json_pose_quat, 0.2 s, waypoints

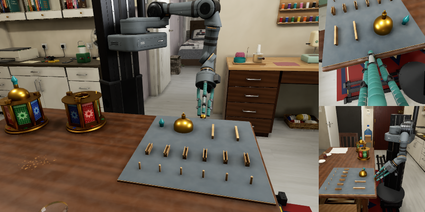R 508 23 29, 36 -60 -72, -56 -75 35, 33. Base. Camera 1014 -750 430, -67 65 -37, 70 71 -4
{"arm": {"position": [0.508, 0.023, 0.029], "rotation": [0.264, 0.897, -0.233, 0.268], "gripper": 0.033}, "base": [0.000, 0.000, 0.000]}

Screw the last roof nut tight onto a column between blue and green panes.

{"arm": {"position": [0.510, 0.019, 0.024], "rotation": [0.263, 0.897, -0.233, 0.268]}}
